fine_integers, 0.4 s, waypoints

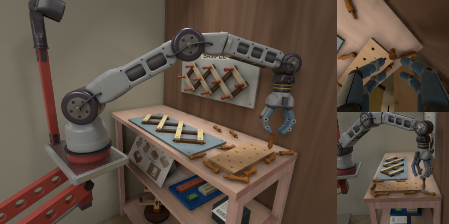R 829 -505 105, -7 -4 -100, 59 -81 -1, 34, tips 18 -25 147, 18 25 147, -18 24 146, -18 -24 146. Base. Camera 18 -700 371, 69 67 -28, 70 -71 2
82862,-50503,10534,29658,9711,-1292,3379,1845,-2483,14699,1842,2495,14682,-1842,2380,14607,-1842,-2409,14639,0,0,0

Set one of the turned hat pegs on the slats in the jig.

82936,-50502,9945,29612,9710,-1268,3358,1845,-2339,14600,1842,2478,14638,-1842,2329,14597,-1842,-2370,14634,-25,3,-1
